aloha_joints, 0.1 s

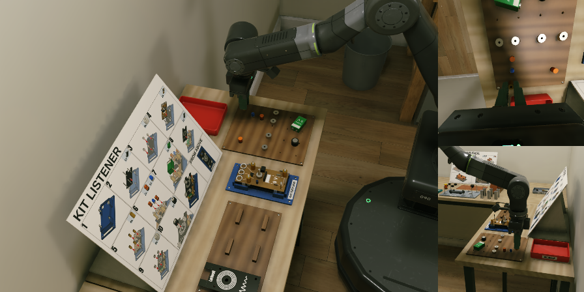R joints 77 49 61 0 70 7, 139 -615 45, 1 0 -100, 99 10 1, 11. Torso joints 369. Camera 978 -239 995, -55 -31 -78, -41 91 -8
[1.338, 0.860, 1.063, 0.005, 1.216, 0.126, 0.10, 0.369]

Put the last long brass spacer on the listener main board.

[1.308, 0.803, 1.070, 0.004, 1.266, 0.156, 0.00, 0.369]
